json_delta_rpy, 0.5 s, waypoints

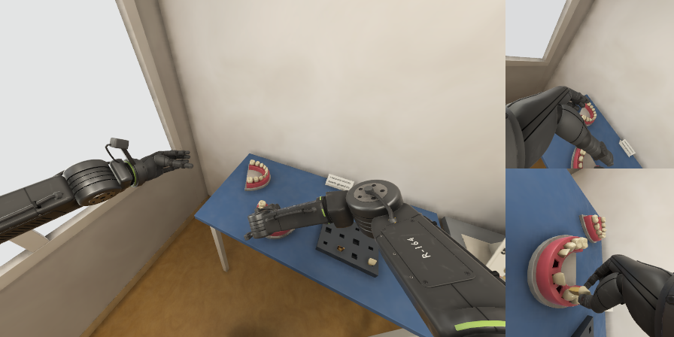R 530 -67 110, 10 -54 -84, 98 19 0, 5, tips 13 25 104, 14 48 105, 5 38 53, -8 36 47, -18 35 42. L 505 209 430, 37 -89 -26, -85 -44 29, 81, tips 13 10 103, 18 -89 104, 3 -89 105, -11 -90 102, -24 -88 86. Base. Camera 137 7 739, 74 4 -67, 6 -100 0

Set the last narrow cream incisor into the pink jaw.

{"right": {"position": {"x": 1.2, "y": -1.0, "z": -34.8}, "rotation": {"roll": -0.6, "pitch": 1.0, "yaw": -0.5}, "grip": 0.00, "thumb": {"thumb_x": 0.5, "thumb_y": 8.4, "thumb_z": -2.3}, "index": {"index_x": 1.3, "index_y": -9.8, "index_z": -3.9}, "middle": {"middle_x": 0.0, "middle_y": 0.0, "middle_z": -0.1}, "ring": {"ring_x": -0.1, "ring_y": 0.1, "ring_z": -0.2}, "little": {"little_x": 0.2, "little_y": 0.0, "little_z": 0.0}}, "left": {"position": {"x": 0.1, "y": 0.1, "z": 0.0}}, "base": {"forward": 0.0, "left": -0.1, "turn_left": 0.0}}
